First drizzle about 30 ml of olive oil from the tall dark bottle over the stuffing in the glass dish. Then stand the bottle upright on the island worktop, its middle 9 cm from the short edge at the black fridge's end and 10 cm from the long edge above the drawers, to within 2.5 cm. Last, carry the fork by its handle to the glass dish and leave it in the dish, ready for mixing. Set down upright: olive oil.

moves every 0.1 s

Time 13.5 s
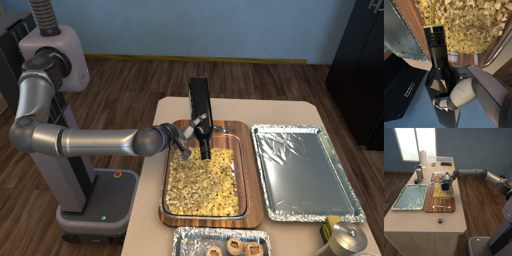C542 R505631404576477561495591541052t514507604i517571605m504571605r490571602e397617375

hold
Rt499535492
hold
hold
R499498502499500500500
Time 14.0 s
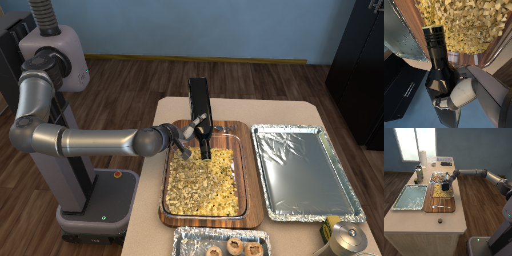C542 R505631404576477561495591541052t512507604i517571605m504571605r490571602e397617375

R499498503497500500500
R498500505492500499500
R498501508488500498500
R498503510483500498500
R498504512480500498500
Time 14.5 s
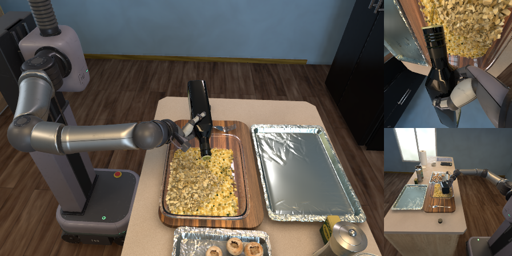C542 R505633406575486564496597526052t512507604i517571605m504571605r490571602e397616375

R498503513478500497500
R497502514478499497500
R497500514478498496500
R497497514478497496500
R498493514478496495500t504535492r500494499e504498500
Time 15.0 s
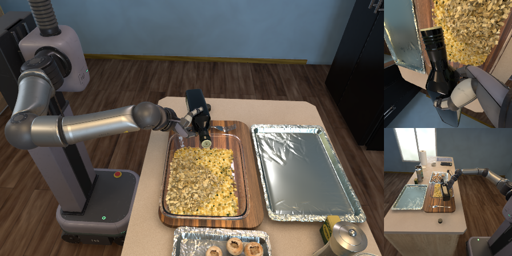C542 R504635411574502567501600495052t509507604i517571605m504572605r490573602e396614375

R498490514479495495500
R498487514479494495500
R498484515480492495500t507535492
R498482516481491495500
R497481517481490494500
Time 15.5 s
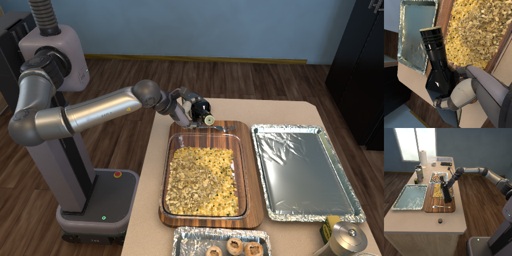C542 R503630417567520572512592462052t510507604i517571605m504572605r490573602e399612376

R496482518482490494500
R495483519482489493500
R494485521483488492500t507535492m499486497r500493500
R493488524484488491500
R492491526485487490500
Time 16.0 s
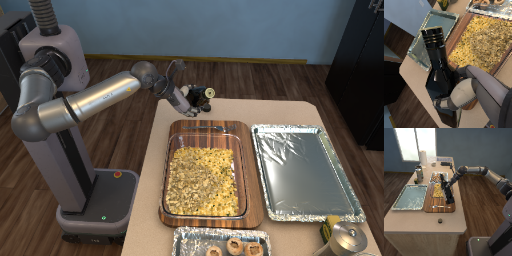C542 R501625425559532575529578444052t511507604i517571605m503572605r489572602e401609377

R491494528486487489500
R490497530487486489500
R489499532487485488500
R488501534488485488500e502505500
R488502534488485487500
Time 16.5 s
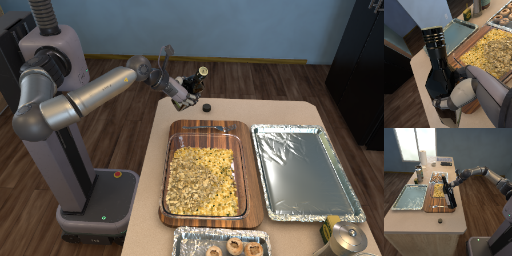C542 R497625439548539579556556438052t512507604i517571605m502571605r489572602e402609377

R487503535489485487500
R487503535489484487500
R487503536489484488500
R487503535488484488500
R487503535488484488500
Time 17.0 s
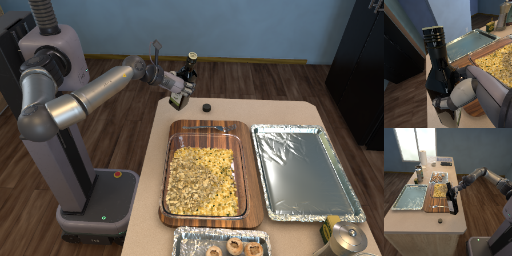C542 R491627454537545581578532447052t512507604i517571605m502571605r489571602e404610378

R487503535488484487500
R487503535489485487500
R487503535489485487500
R488506533490486488500
R490510528491487490500
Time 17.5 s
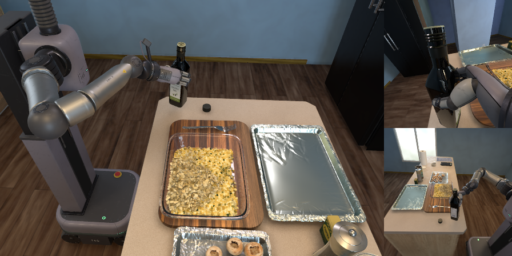C542 R486630468528552580592508462052t513506604i517571605m502571605r489571602e409611380

R492515521493491493500
R495519514495494495500
R496519508497497497500
R497517504t503534493i501479497m501488498r500495499
R498513502t501517498i501490499m501494499r500497500
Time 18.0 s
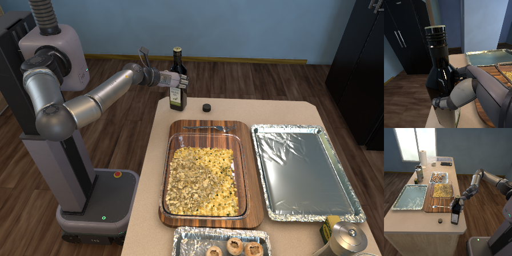C542 R484639473526556579595500469052t514506604i517571605m502571605r489570602e412613381

R499508502t500499500i499500500m500501500r500501500
R499504501t500499500i499502500m500502500r500502500
Rt501498500i500503500m500503500r500503500
Rt501498500i500504500m500504500r500504500
Rt500492499i500508500m500508500r500508500
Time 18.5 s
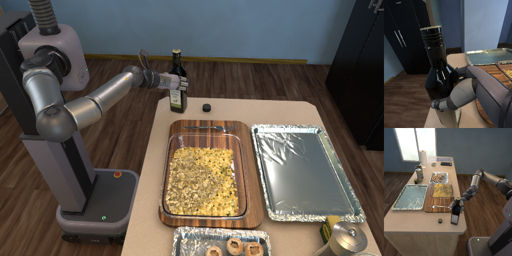C542 R484640473526555579595500469060t514502604i516575605m502575605r489574602e412614381

R500500501t500493500i501507500r501508500
Rt499496500i501504500m501504500r501505500
hold
Rt499502500
R501500501
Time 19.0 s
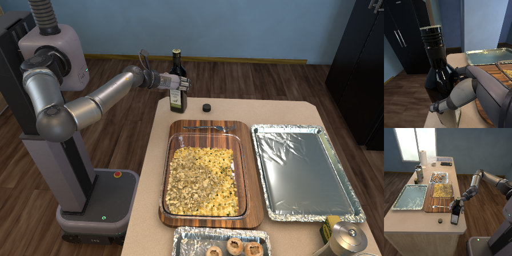C542 R484640473526556579595500469070t513497604i517580605m503580605r490581602e412614381

hold
hold
hold
hold
R498499498t500492499i500507500m500509500r500509500
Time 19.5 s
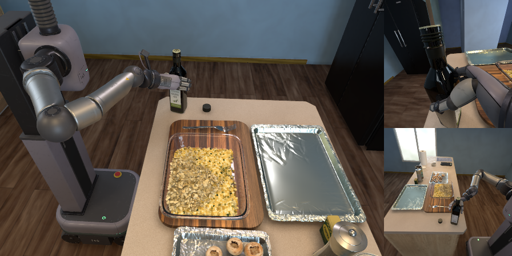C542 R485640473526556579595500469070t512498604i517581605m503580605r490581602e412615381

R497498493t500491499
R494496485i500507499m500508500
R491494477
R489493472m500501500r500501500
R489493471
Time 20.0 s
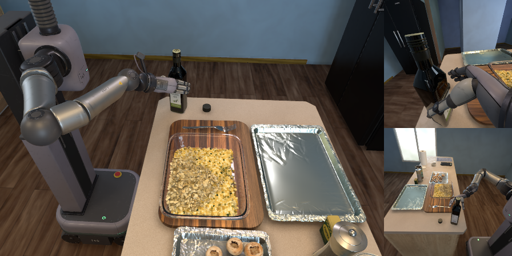C542 R482639464526556579595500469081t512489603i517589604m503590605r490590602e405614378

R492494477
R495495485
R497498492
hold
hold
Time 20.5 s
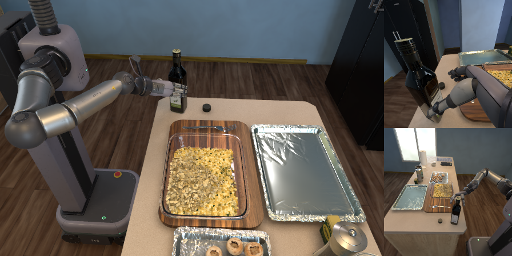C542 R480637459526556579595500469081t512489603i517589604m503590605r490590602e397614375

hold
hold
Rm500494500r500499500
Ri498500500m500475496r500483501
Ri496500500m501455479r501456489
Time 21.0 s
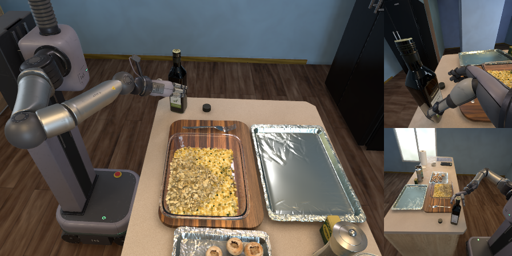C542 R480637459526556579595500469080t512489603i516590604m503573604r490580603e397614375

Rm502456465r502447464
Rm501473463r502464455
Rr501487466
Ri499500500
Rm500500497r500500495
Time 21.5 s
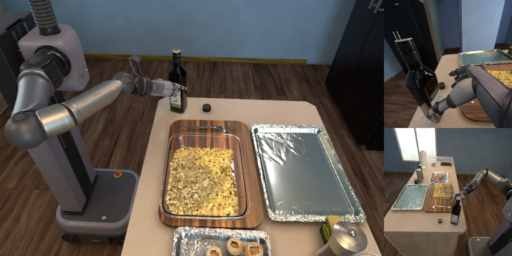C542 R480637459526556579595500469061t512489603i513589604m505536564r491534557e397614375

Rt500504501i499496501
R502500500499502500500t500512501i500488501
R503500499499504500500t500511501i500489501
R507502496499509501500t500513500i500487500
R509503493498513502500t500512500i500487500
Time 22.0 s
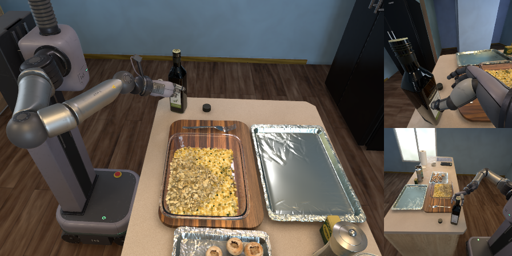C542 R481638457530557577593501463039t513503604i513574605m505537563r491534556e397614375

R513504490498518502500t500513500i500487500
R515504489498521502500t500513500i500488500
R516504488498523502500t500511500i500490500
R516505488497524502500t500508500i500495500
R516505488497524502500t500502500i500496500e525501510
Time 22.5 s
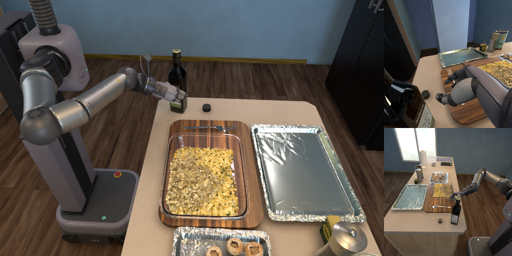C542 R488640452548560564579502439016t512519605i513559605m505537563r491534556e405613378

R517505488497523502500i499500500e527503513
R517505488498523503500t501507498i501491498m500500499r500500499
R517506488498522502500t500502500i500499500r500500499
R516507489498522502500t501508498i501492498
R516509490497520502500t500498501i500502501r500500501
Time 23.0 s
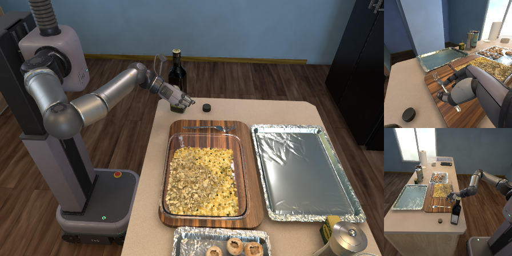C542 R496643446564563543554502416010t513523604i513555605m505537562r491534555e416614383

R517511490497518502500i499502501m500500501r500500501
R517514490498516502500i499504501
R516517491499514501500
R515519492499511501500
R515522493499508501500
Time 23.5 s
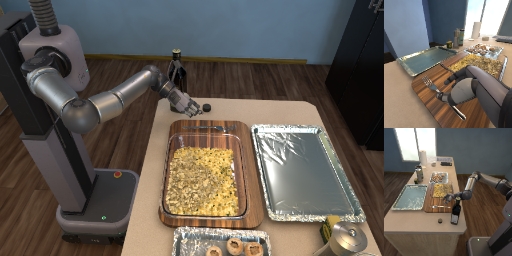C542 R504650441571566524531501405013t513521605i513557605m505537563r491534556e425615390

R515524493499506501500
R514525495499504500500
R512523496
R508518498
R505512498
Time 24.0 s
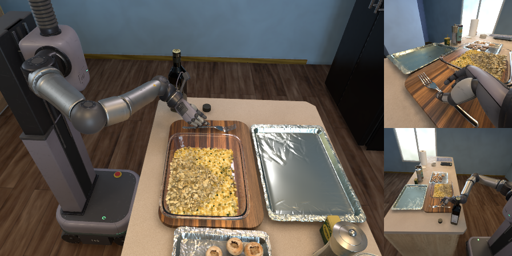C542 R510660438572567520527500404013t513521605i513557605m505537563r491534556e428619393

hold
hold
hold
hold
R500502501
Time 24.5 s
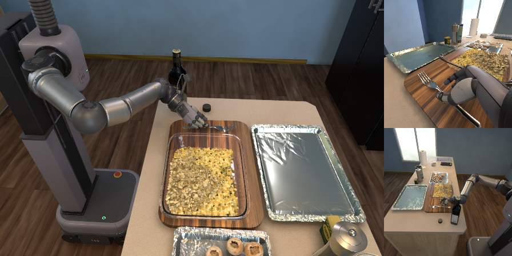C542 R510661438572567520527500404013t513521605i513557605m505537563r491534556e428619394

R500505501500501500500
R500509502e501509502
R499512502e501509502
R499514502
R499512501t500505500i500496500
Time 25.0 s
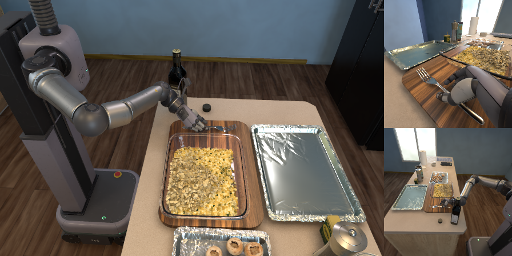C542 R510666438572567520526500403013t513521605i513557605m505537563r491534556e429622394

R499509501t500506500i500495500
R499506501t500506500i500495500
Rt499505500i500495500
Rt499505500i501494500
Rt499506500i501494500
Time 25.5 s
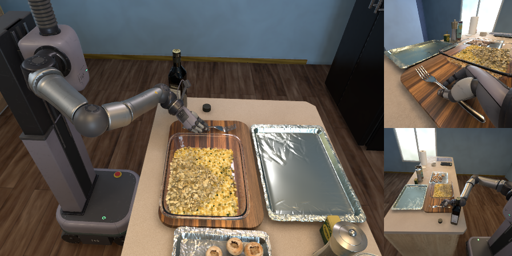C542 R510667438572566519526500403002t514529605i514551606m505537563r491534556e429623394

Rt499506499i501493499
Rt498507499i500493499
Rt498505498i500494498
Rt499511496i501489496m500500498r500500498
Rt500517493i503483492m500500497
